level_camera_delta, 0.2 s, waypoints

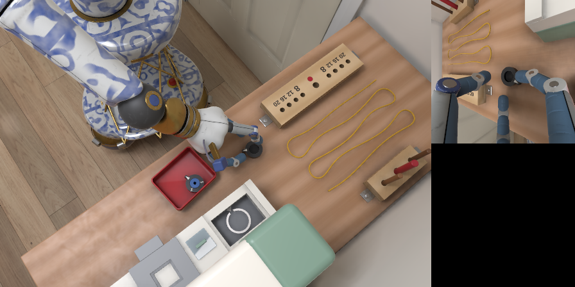R 64 700 231, 72 69 -2, -69 72 2, 43, tips 0 -30 147, 26 14 147, -25 15 146. Base. Camera 747, 0 95 31, 100 0 0

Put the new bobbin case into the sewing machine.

R498500498501487500501t500500500i500500500m500500500 B500500500
